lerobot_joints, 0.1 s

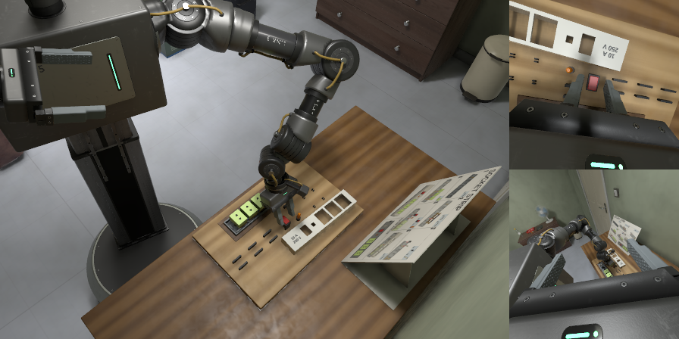R joints 103 32 -48 143 -50 -1 -37, 311 23 692, 7 95 -29, 99 -10 -8, 110. L joints 59 64 -111 116 -30 -49 -43, 384 407 78, 36 10 -93, 28 -96 1, 36. Torso joints 886. Camera 862 21 1157, -51 29 -81, 45 89 3
{"right_j1.pos": 102.7, "right_j2.pos": 32.1, "right_j3.pos": -47.8, "right_j4.pos": 142.9, "right_j5.pos": -49.9, "right_j6.pos": -0.8, "right_j7.pos": -37.4, "right_grip.pos": 100, "left_j1.pos": 58.8, "left_j2.pos": 64.1, "left_j3.pos": -111.1, "left_j4.pos": 116.1, "left_j5.pos": -30.3, "left_j6.pos": -49.3, "left_j7.pos": -43.3, "left_grip.pos": 33, "t1.pos": 885.9}

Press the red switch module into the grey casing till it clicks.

{"right_j1.pos": 102.7, "right_j2.pos": 32.1, "right_j3.pos": -47.8, "right_j4.pos": 142.8, "right_j5.pos": -49.9, "right_j6.pos": -0.8, "right_j7.pos": -37.4, "right_grip.pos": 100, "left_j1.pos": 58.8, "left_j2.pos": 64.1, "left_j3.pos": -111.1, "left_j4.pos": 116.1, "left_j5.pos": -30.4, "left_j6.pos": -49.4, "left_j7.pos": -43.3, "left_grip.pos": 33, "t1.pos": 885.9}
